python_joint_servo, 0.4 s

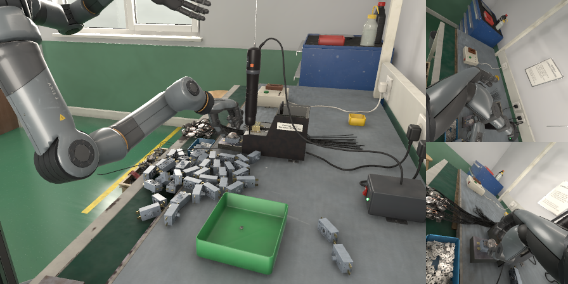R joints 8 22 -32 103 -11 -46 35, 612 -119 65, 38 2 -92, 90 20 38, 32, tips 17 23 124, 26 71 125, 6 72 125, -13 41 67. L joints 45 62 -22 119 -124 56 -48, 578 36 431, 39 -91 -18, -82 -42 39, 96, tips 17 13 122, 29 -106 123, 6 -107 125, -18 -107 121. Torso joints 651. Camera 112 -948 431, 43 81 -39, 88 -47 0
right.servo_j([0.144, 0.375, -0.556, 1.791, -0.185, -0.806, 0.616])
right.gripper.move(0.032)
right.move_thumb(0.017, 0.023, 0.124)
right.move_index(0.026, 0.071, 0.125)
right.move_middle(0.006, 0.072, 0.125)
right.move_ring(-0.013, 0.041, 0.067)
left.servo_j([0.794, 1.075, -0.384, 2.077, -2.156, 0.974, -0.845])
left.gripper.move(0.096)
left.move_thumb(0.017, 0.013, 0.122)
left.move_index(0.029, -0.106, 0.123)
left.move_middle(0.006, -0.107, 0.125)
left.move_ring(-0.018, -0.107, 0.121)
torso.move(0.651)

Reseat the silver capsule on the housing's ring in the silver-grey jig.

right.servo_j([0.166, 0.399, -0.538, 1.777, -0.062, -0.797, 0.601])
right.move_thumb(0.017, 0.022, 0.124)
right.move_index(0.026, 0.072, 0.125)
right.move_middle(0.006, 0.071, 0.125)
